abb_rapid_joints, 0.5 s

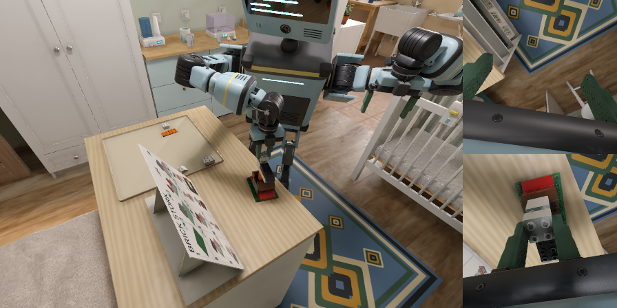R joints 131 16 -103 101 105 -80 53, 445 -20 999, 0 0 -100, -48 88 0, 31. L joints 150 70 -86 120 -59 115 -123, 338 340 1185, 0 0 -100, 0 100 0, 110. Torso joints 430. Base. Camera 1100 17 1583, -72 -18 -67, -25 97 2
T_ROB_R: MoveAbsJ [131.3,15.8,-102.7,100.6,105.2,-79.9,52.7], vmax, fine, tool0;
T_ROB_R: g_MoveTo 30.5;
T_ROB_L: MoveAbsJ [149.6,70.1,-85.8,119.8,-58.5,115.1,-122.6], vmax, fine, tool0;
T_ROB_L: g_MoveTo 110.0;
Set_torso [430.2];
Set_base [0.0,0.0,0.0];

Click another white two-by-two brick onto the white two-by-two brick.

T_ROB_R: MoveAbsJ [130.0,15.7,-103.4,100.6,103.9,-79.0,52.7], vmax, fine, tool0;
T_ROB_R: g_MoveTo 0.0;
T_ROB_L: MoveAbsJ [149.6,70.1,-85.9,119.8,-58.6,115.1,-122.6], vmax, fine, tool0;
Set_base [0.0,0.1,0.0];
